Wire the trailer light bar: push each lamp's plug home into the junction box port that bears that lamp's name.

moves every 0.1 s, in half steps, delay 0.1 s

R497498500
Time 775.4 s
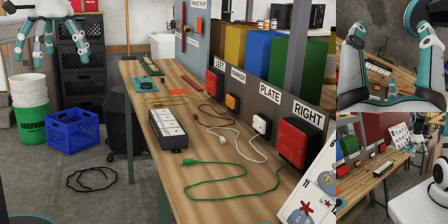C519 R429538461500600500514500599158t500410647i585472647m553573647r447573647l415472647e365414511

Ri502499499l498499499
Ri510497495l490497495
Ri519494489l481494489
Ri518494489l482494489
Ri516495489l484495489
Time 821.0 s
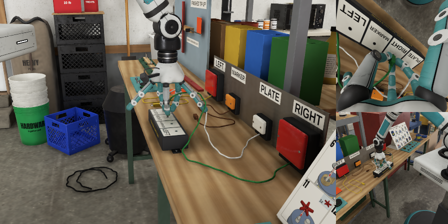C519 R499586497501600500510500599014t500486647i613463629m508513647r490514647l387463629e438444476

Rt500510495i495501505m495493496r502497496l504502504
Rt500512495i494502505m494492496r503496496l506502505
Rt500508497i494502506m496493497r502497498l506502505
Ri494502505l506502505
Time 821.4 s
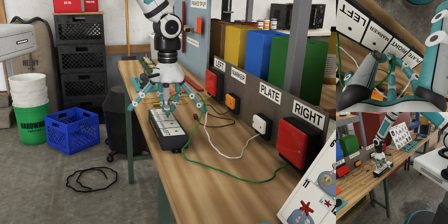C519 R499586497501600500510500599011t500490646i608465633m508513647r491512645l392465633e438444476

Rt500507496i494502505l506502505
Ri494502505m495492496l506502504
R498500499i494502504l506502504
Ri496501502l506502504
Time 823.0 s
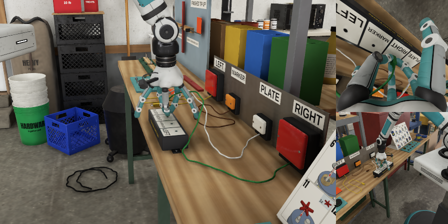C519 R499588497504599510510490599008t500493644i590471644m507513647r491510644l409471645e438443473

R500516497507500504500
R501518498504500508500
R502514501495500506500
hold
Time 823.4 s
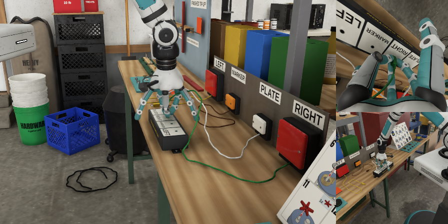C519 R499589497501599512510488599007t500494643i590471645m507514647r491509643l410471645e440446472

R496512499498500496500
R497512497
hold
hold
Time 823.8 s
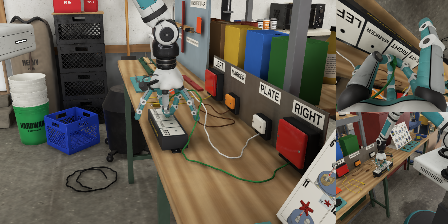C519 R499589497502599511510489599007t500494643i590471645m507514647r491509643l410471645e439445472

R498506499t500521484i502500498m486476482r513487488l499499499
R498500499t500507493i511497494m494486490r506495495l489496494
R498500499t500490501i517495489m503499497r499506501l483494489
R498496499t500485503i517494488m506504499r496509503l483494488
R497474497501500498500t500484504i512496491m506505500r496511504l486495489
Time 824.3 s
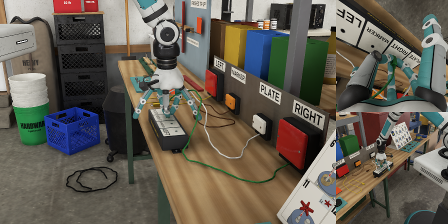C519 R499589497502599510510490599012t500489643i601467638m509515646r490511643l398467638e439445472

R497448497t500491503i509497493m505504501r497507503
R497430497t500497501m502502501r499502501
R499424502500504500500t500501500m500500501l499500499
R516426516497524503500
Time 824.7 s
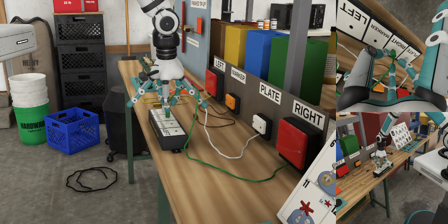C519 R499578497503599511511489599030t500476647i612463630m514519647r487519647l387463629e433436470

R531436531496548507500
R542458543496568507500
R550480546496578507500l499500499
R552494551496584507500
